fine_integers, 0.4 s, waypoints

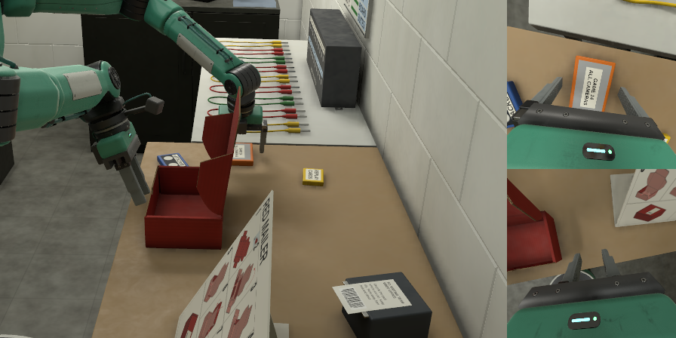R 483 -235 184, 37 -14 -92, -2 -99 14, 40. L 671 325 28, -1 26 -97, 100 0 -1, 110. Base. Camera 631 -1336 773, 4 90 -44, 100 -3 4
48349,-23468,18368,29406,62,5714,3999,67122,32462,2792,-20772,-20777,-2711,11000,0,0,0

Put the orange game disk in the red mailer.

48323,-23448,18388,29395,66,5710,3999,67032,32489,1761,-20872,-20684,-2719,11000,4,1,3
